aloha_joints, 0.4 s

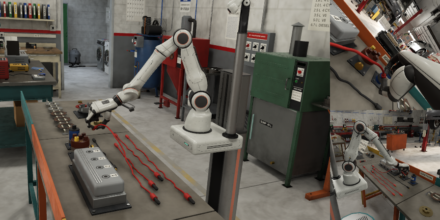R joints 24 14 131 -31 -28 16, 625 -179 996, 31 -21 -93, 95 11 29, 3, tips 24 47 155, 28 78 157, 9 64 88, -14 60 79, -31 59 72. Torso joints 595. Base. Camera 1074 1602 1622, -43 -86 -26, -90 43 6
[0.424, 0.250, 2.280, -0.534, -0.486, 0.276, 0.02, 0.024, 0.047, 0.155, 0.028, 0.078, 0.157, 0.009, 0.064, 0.088, -0.014, 0.060, 0.079, -0.031, 0.059, 0.072, 0.595, 0.000, 0.000, 0.000]

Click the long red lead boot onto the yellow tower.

[0.447, 0.300, 2.111, -1.133, -0.567, 1.074, 0.00, 0.027, 0.062, 0.148, 0.029, 0.063, 0.148, 0.009, 0.064, 0.088, -0.014, 0.060, 0.080, -0.030, 0.059, 0.072, 0.595, 0.000, 0.000, 0.000]
